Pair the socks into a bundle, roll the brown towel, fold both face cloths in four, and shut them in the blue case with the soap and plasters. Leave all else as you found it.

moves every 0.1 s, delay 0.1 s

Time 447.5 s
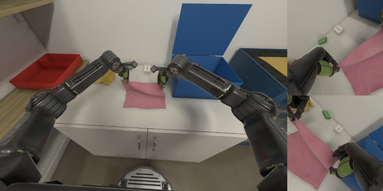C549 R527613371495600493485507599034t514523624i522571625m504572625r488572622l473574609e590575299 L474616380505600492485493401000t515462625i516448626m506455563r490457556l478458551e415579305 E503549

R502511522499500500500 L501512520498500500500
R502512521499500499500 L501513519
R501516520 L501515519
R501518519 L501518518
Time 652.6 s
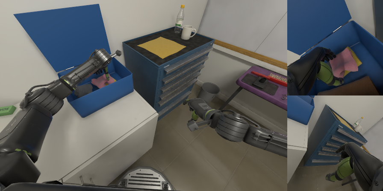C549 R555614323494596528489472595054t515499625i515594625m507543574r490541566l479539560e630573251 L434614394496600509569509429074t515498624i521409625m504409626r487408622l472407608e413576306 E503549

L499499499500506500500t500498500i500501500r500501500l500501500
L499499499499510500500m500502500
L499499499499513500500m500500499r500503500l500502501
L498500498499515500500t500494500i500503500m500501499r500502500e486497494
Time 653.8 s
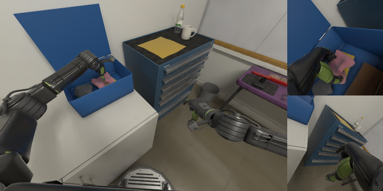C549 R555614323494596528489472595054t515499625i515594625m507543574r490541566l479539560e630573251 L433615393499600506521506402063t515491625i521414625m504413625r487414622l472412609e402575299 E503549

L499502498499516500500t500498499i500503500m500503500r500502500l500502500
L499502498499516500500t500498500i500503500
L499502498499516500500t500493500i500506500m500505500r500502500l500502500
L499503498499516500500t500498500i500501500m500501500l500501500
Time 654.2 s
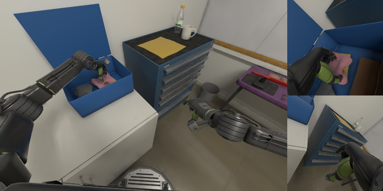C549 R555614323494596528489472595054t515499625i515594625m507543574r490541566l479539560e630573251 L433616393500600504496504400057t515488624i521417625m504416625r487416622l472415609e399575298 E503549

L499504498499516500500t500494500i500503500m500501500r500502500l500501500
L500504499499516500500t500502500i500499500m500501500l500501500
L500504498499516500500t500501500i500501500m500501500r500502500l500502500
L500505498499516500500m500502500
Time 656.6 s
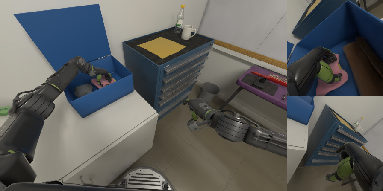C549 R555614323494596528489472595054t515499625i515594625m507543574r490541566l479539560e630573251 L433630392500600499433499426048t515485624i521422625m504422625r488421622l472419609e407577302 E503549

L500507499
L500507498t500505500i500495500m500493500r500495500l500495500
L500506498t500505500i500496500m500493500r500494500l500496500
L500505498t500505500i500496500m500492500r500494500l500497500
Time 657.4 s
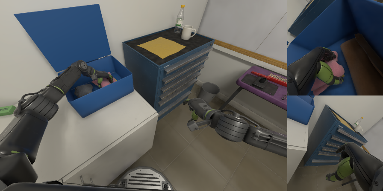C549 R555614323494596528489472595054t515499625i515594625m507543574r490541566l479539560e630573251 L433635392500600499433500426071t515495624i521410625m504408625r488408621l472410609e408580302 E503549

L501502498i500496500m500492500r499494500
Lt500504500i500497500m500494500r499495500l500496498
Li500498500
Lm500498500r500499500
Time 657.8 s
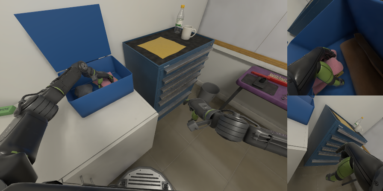C549 R555614323494596528489472595054t515499625i515594625m507543574r490541566l479539560e630573251 L433636392500600500433500426084t515502624i521405625m504400625r487400621l472404606e408580302 E503549

Lm501500500
Lm501501500r500501501l500501501
Lm501502501r500502501
Lr500502501l500499500
Lm500502501r500503500l500499500
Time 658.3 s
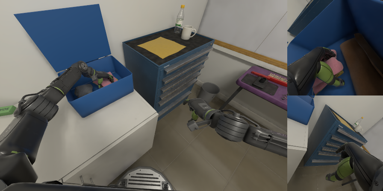C549 R555614323494596528489472595054t515499625i515594625m507543574r490541566l479539560e630573251 L433636392500600500433500426086t515503624i521404625m504400625r488400622l472404606e408580302 E503549

Lm500503500
Lr500503500
L499497498m500503500
L499492498
L499486497r499502501
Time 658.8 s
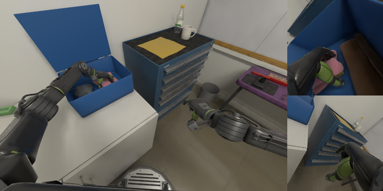C549 R555614323494596528489472595054t515499625i515594625m507543574r490541566l479539560e630573251 L434635392500600500433500426085t515503624i521404625m504403625r488402621l472403606e408580302 E503549

L500480497
L500477497
L501476497r501500500
L502477497m500499500
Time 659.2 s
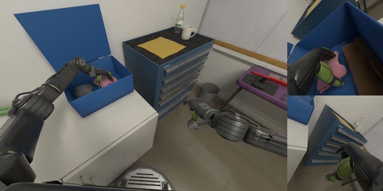C549 R555614323494596528489472595054t515499625i515594625m507543574r490541566l479539560e630573251 L434628391500600499433500426084t515503624i521404625m504404625r487404622l472403606e405577301 E503549

L502480497
L501485497
L501490497
L500494498
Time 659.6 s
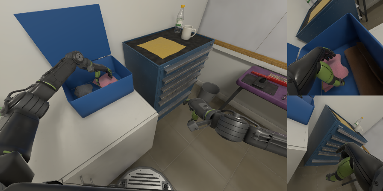C549 R555614323494596528489472595054t515499625i515594625m507543574r490541566l479539560e630573251 L434620390500600499433499426084t515503624i521404625m504404625r488404622l472403606e403575301 E503549

hold
hold
hold
L499488497500499500500t500501500i500499500m500499500r500498500l500499500
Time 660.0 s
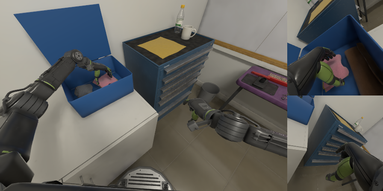C549 R555614323494596528489472595054t515499625i515594625m507543574r490541566l479539560e630573251 L434619390500600499433499426084t515503624i521404625m504404625r488404622l472403606e403574301 E503549

L497477496501497500500t500503500i500497500m500497500r500497500l500498499
L493466494502494499500e485486494
L490461491501492499500t500503500i500497500m500497500r500497499l500497499
L486463488501490499500
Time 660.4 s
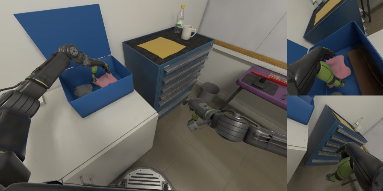C549 R555614323494596528489472595054t515499625i515594625m507543574r490541566l479539560e630573250 L432609388501600501438501422090t515506624i521401625m504401625r488401622l472402606e399571299 E503549

L483470486501489499500t500502500i500498500m500498500r500497500l500497499
L478476484501488499500
L473482480501486499500t501501500i500499500m500498500r500498500l500499499
L467486476501485499500
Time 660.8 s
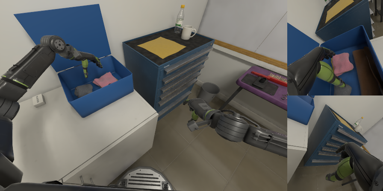C549 R555614323494596528489472595054t515499625i515594625m507543574r490541566l479539560e630573251 L424597382502600503452503412095t515508624i521398625m504399625r488398622l473400605e390566292 E503549

L462487474501484499500t500501500i500499500m500498500r500499500l499497498
L458489473500483500500r500499500
L457491472500483500500t500501500i500499500m500498500r500499500
L456493473501483500500t500501500m500499500r500499500
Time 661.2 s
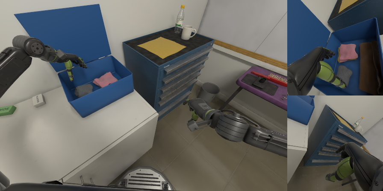C549 R555614323494596528489472595054t515499625i515594625m507543574r490541566l479539560e630573251 L408592371501600504475504403096t515509624i521397625m504397625r488396622l473401605e379564279 E503549

L457495475501483500500t500502500i500499500m500499500r500499500l499496498
L458498477500483500500r500499500
L459500480500484500500i500499500m500499500r500499500l500496498
L458503482500484500500l500498499
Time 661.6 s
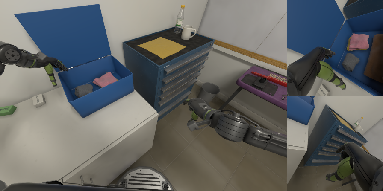C549 R555614323494596528489472595054t515499625i515594625m507543574r490541566l479539560e630574251 L389591361500600506501506400096t515511623i521397625m504396625r488395622l472398603e371560264 E503549

L456505483500484500500i500498499m500499500r500499500
L454508485501483500500t500501500
L454511487501484500500m500499500r500499500
L454514489500484501500l500499500
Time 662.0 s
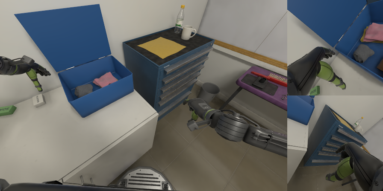C549 R555614323494596528489472595054t515499625i515594625m507543574r490541566l479539560e630574251 L369594355499600507525507403096t515511623i521395624m504395625r488394622l472396603e368556253 E503549

L455515492500485501500
L458517495500486501500
L461518497500487501500
L465519501501489500500
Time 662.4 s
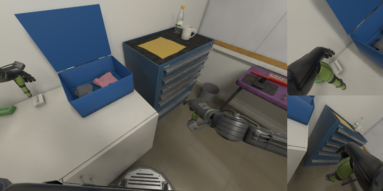C549 R555614323494596528489472595054t515499625i515594625m507543574r490541566l479539560e630574251 L350601352497600506545507411096t515512623i521395624m504394625r488393622l472397603e368555251 E503549

L468520503501491500500
L470526506500492501500
L473530508500493501500e506513519
L477531509500494501500e507511522
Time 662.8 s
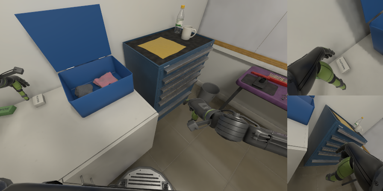C549 R555614323494596528489472595054t515499625i515594625m507543574r490541566l479539560e630574251 L335612354497600506557507418096t515512623i521395624m504394625r488393622l472397603e369559256 E503549

L481527509500496501500e509513520
L487522507500497500500
L491516505
L496507503501499501500
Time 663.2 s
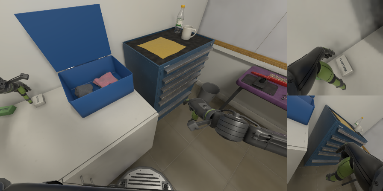C549 R555614323494596528489472595054t515499625i515594625m507543574r490541566l479539560e630573251 L328624357497600505562506422096t515512623i521395624m504394625r488393622l472397603e373565265 E503549

hold
hold
hold
hold
hold
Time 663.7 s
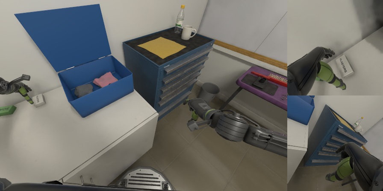C549 R555614323494596528489472595054t515499625i515594625m507543574r490541566l479539560e630573251 L327625358496600506562507422096t515512623i521395624m504394625r488393622l472397603e374566267 E503549

hold
L502498500
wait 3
L501499500
L500500502
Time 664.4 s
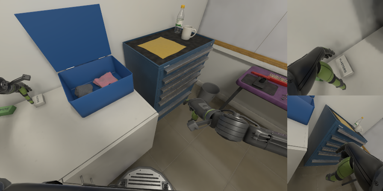C549 R555614323494596528489472595054t515499625i515594625m507543574r490541566l479539560e630574251 L327625358496600506562507422096t515512623i521395624m504394625r488393622l472397603e374566267 E503549

L500501503
L500502503
L500502503500500500500
L500502504
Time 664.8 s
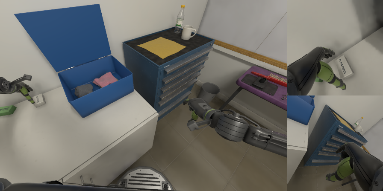C549 R555614323494596528489472595054t515499625i515594625m507543574r490541566l479539560e630574251 L327626359496600506562507422096t515512623i521395624m504394625r488393622l472397603e375568269 E503549

L499501503
L500502503500500500500
L500502503
L500503502
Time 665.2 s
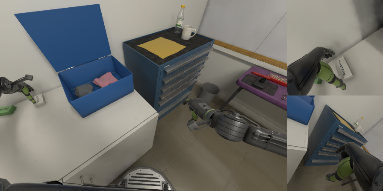C549 R555614323494596528489472595054t515499625i515594625m507543574r490541566l479539560e630574251 L326628361496600506562507422096t515512623i521395624m504394625r488393622l472397603e377569272 E503549

L500503502500500500500
L500503502
L501503502
L501503501500500500500
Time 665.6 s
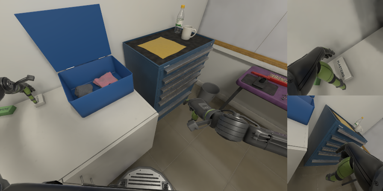C549 R555614323494596528489472595054t515499625i515594625m507543574r490541566l479539560e630574251 L326630362496600506562507422096t515512623i521395624m504394625r488393622l472397603e378570275 E503549

L500504500
L501504500
L501504499
L501504499
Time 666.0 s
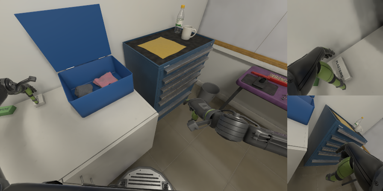C549 R555614323494596528489472595054t515499625i515594625m507543574r490541566l479539560e630573251 L326632363497600505562506422096t515512623i521395624m504394625r488393622l472397603e380571277 E503549

L500504499
L501504500499500500500
L501504500
L501504500
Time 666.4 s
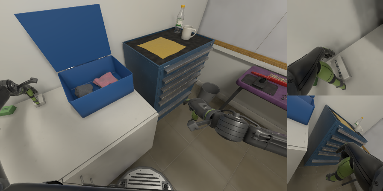C549 R555614323494596528489472595054t515499625i515594625m507543574r490541566l479539560e630573251 L325635363497600505562506422096t515512623i521395624m504394625r488393622l472397603e381573278 E503549

L500503499
L501504499
L501504499
L501504499
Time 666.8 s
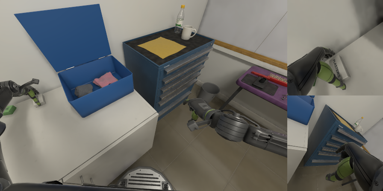C549 R555614323494596528489472595054t515499625i515594625m507543574r490541566l479539560e630573251 L325637363497600504562506422096t515512623i521395624m504394625r488393622l472397603e383574280 E503549

L501504499
L501504499
L501504499
L501503499
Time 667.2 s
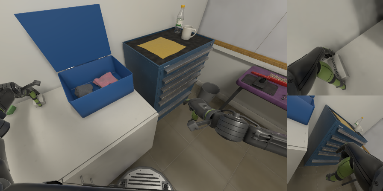C549 R555614323494596528489472595054t515499625i515594625m507543574r490541566l479539560e630573251 L325640363497600504562506422096t515512623i521395624m504394625r488393622l472397603e384575281 E503549

L501501499
hold
hold
Lt500497501i500502501m500502500r500503500l499500500
Lt500496501i500504502m500501500l499500500
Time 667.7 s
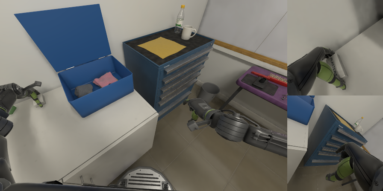C549 R555614323494596528489472595054t515499625i515594625m507543574r490541566l479539560e630573251 L326641363497600504562506422096t515512623i521395624m504394625r488393622l472397603e385575282 E503549

Lt500498501m500502500l500501501
L501498499500500499500t500498501i500504501r500506500l500503501
Lt500492502i500504501
L501499499500500500500m500501500
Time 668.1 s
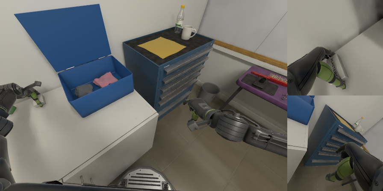C549 R555614323494596528489472595054t515499625i515594625m507543574r490541566l479539560e630573251 L325641363497600504562505422096t515511623i521398626m504396625r488398622l472400605e385575283 E503549

hold
hold
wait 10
L501497499
L501496499
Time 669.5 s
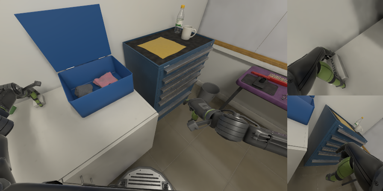C549 R555614323494596528489472595054t515499625i515594625m507543574r490541566l479539560e630574251 L325641363497600505562505422096t515509624i521399626m504397625r488402622l472402605e385575283 E503549

L501493498
L501491497
L501490497t501492502i499502500m500502500r500502500l500501501
L502489498
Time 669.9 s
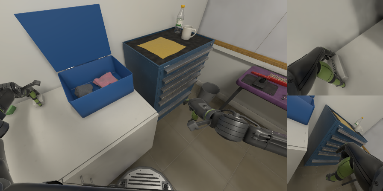C549 R555614323494596528489472595054t515499625i515594625m507543574r490541566l479539560e630573251 L326639363497600504562505422094t515507624i521400626m504397625r488402622l472402605e383574280 E503549

L502489497t501490502i500504500m500502500
L503489497
L502490497
L502492497
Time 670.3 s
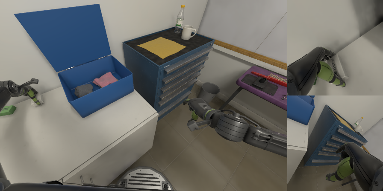C549 R555614323494596528489472595054t515499625i515594625m507543574r490541566l479539560e630573251 L326635362497600504562505422091t516506625i521400626m504399625r488403621l472403606e380573277 E503549

L502493497t500490502i500504500m500501500r500502500
L502495498t499488502i500505500
hold
L501497499t500486503i500506501m500501501r500502501
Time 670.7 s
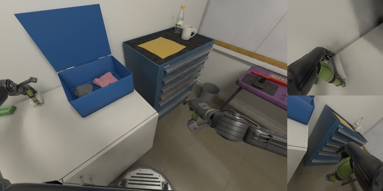C549 R555614323494596528489472595054t515499625i515594625m507543574r490541566l479539560e630574251 L327633361497600504562505422091t515506625i521401626m504400625r488403621l472403606e379572275 E503549

Lt501485503m500502501r500503501
Lt501483503i500507501
L501497498m500501500r500502500
L504492496500502500500
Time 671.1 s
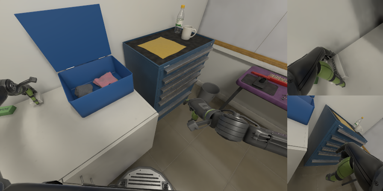C549 R555614323494596528489472595054t515499625i515594625m507543574r490541566l479539560e630574251 L327633361497600504562505422090t515506625i521401626m504401626r488403622l472403606e379571275 E503549

L508487492500504501500
L512481488501505501500
L515476485501507500500
L518473484501509500500
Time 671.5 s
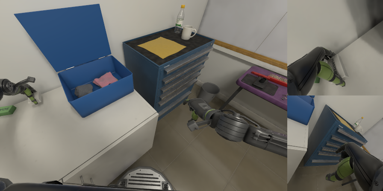C549 R555614323494596528489472595054t515499625i515594625m507543574r490541566l479539560e630573251 L330628359496600505558506419089t515505625i521401626m504402626r488402622l472403606e374568267 E503549

L520473484501510500500
L520474485501510500500
L519475486500511500500
L520475487500512499500
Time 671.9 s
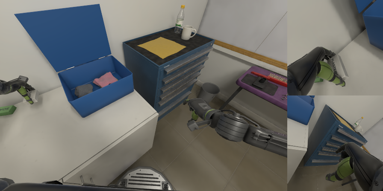C549 R555614323494596528489472595054t515499625i515594625m507543574r490541566l479539560e630573251 L337618352496600507547508412089t515505625i521401626m504402626r488402622l472403606e369560255 E503549

L522475488500512499500
L524476490500513499500t499485502i499507501r500504501
L526476492500514498500
L528475494501514498500
